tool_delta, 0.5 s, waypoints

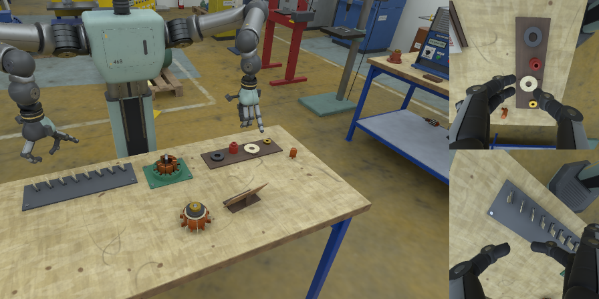R -559 615 794, -1 100 0, 39 0 92, 30, tips 0 -31 129, 23 100 132, 0 18 131, -23 102 129. L 111 589 1046, -1 100 -1, -39 0 92, 29, tips 0 24 144, 23 -22 146, 0 -23 146, -23 -99 133. Base. Camera 771, 3 57 82, 100 -5 0

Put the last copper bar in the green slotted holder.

R500500500500500500488t500510500i500504497m500498500r500500500 L348455536501500420500t500501500i500500500m500500500r500496496 B500500500
